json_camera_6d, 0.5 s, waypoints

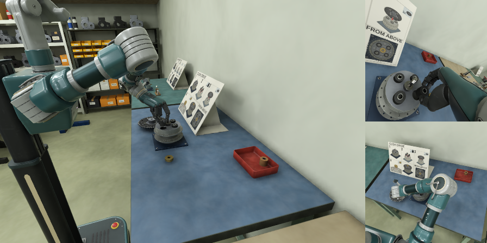R -98 -9 868, 20 92 35, 91 -4 -41, 22, tips 15 29 124, 24 67 125, 6 66 125, -10 43 56, -22 42 50. Base. Camera 480, -3 -91 -41
{"arm": {"position": [-0.098, -0.009, 0.868], "rotation": [0.360, -0.399, 0.844, 0.912, -0.039, -0.407], "gripper": 0.022, "thumb": [0.015, 0.029, 0.124], "index": [0.024, 0.067, 0.125], "middle": [0.006, 0.066, 0.125], "ring": [-0.010, 0.043, 0.056], "little": [-0.022, 0.042, 0.050]}, "base": [0.000, 0.000, 0.000]}

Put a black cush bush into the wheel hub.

{"arm": {"position": [-0.098, -0.004, 0.871], "rotation": [0.358, -0.400, 0.844, 0.914, -0.038, -0.405], "gripper": 0.008, "thumb": [0.015, 0.043, 0.120], "index": [0.023, 0.060, 0.123], "middle": [0.006, 0.060, 0.123], "ring": [-0.010, 0.043, 0.055], "little": [-0.021, 0.041, 0.051]}, "base": [0.000, 0.000, 0.000]}
